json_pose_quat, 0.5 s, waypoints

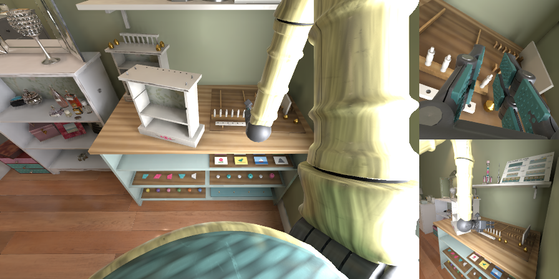R 633 -489 141, 81 -52 -27, -46 -85 26, 24. Base. Camera 123 -34 614, 63 -29 -73, -42 -91 0
{"arm": {"position": [0.633, -0.489, 0.141], "rotation": [0.247, 0.789, -0.118, 0.549], "gripper": 0.024}, "base": [0.000, 0.000, 0.000]}

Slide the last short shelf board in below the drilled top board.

{"arm": {"position": [0.690, -0.679, 0.155], "rotation": [0.084, 0.907, -0.183, 0.370]}}
